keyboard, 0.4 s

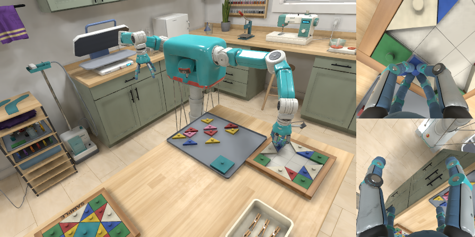R -246 469 1214, 0 100 0, 72 0 -69, 126, tips 0 -73 123, 72 0 123, 0 72 123, -72 0 123. L 428 718 777, 0 100 0, 60 1 -80, 10, tips 0 12 122, 12 0 122, 0 -11 123, -11 0 123. Base. Camera 766, -5 56 83, 100 10 0

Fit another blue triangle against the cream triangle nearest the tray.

L> f8 w3 x10
